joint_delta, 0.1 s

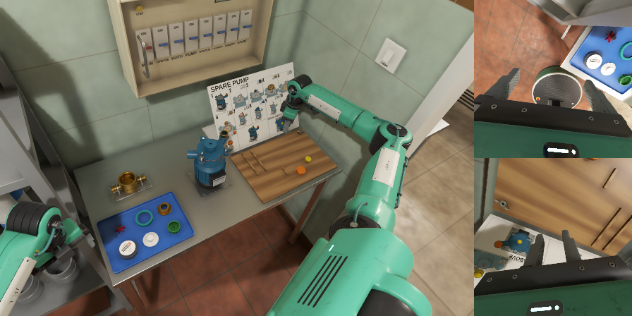R joints 62 84 -66 75 -91 84 -24, 494 -728 122, 1 0 -100, -25 97 0, 31. L joints 87 36 -81 96 -92 97 -119, 608 155 205, 0 0 -100, 0 -100 0, 110. Torso joints 628. Base. Camera 155 158 996, 34 -54 -77, -78 -62 9

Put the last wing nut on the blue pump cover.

R487492487414510472266500 L499500499500499499500500 T501 B500500500
